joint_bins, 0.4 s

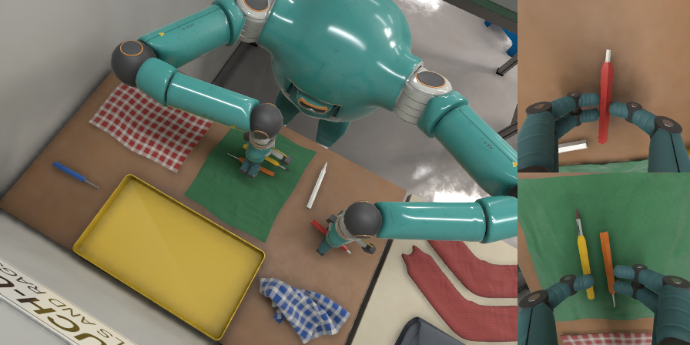R joints 126 54 -75 127 101 -88 103, 370 -48 835, 0 -1 -100, 100 -3 0, 24, tips 0 -21 129, 12 20 130, -12 19 130. L joints 140 82 -106 122 -77 73 53, 452 216 815, 1 0 -100, 98 -20 1, 10, tips 0 15 129, 12 -13 130, -12 -13 130. Torso joints 313. Base. Camera 670 58 1669, -31 -10 -95, -48 87 7

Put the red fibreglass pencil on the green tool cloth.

129 136 132 127 134 124 119 47 128 128 128 128 128 128 128 128 128 131 128 131 128 132 132 128 0 128 128 128 128 128 128 128 128 128 128 128 128 128
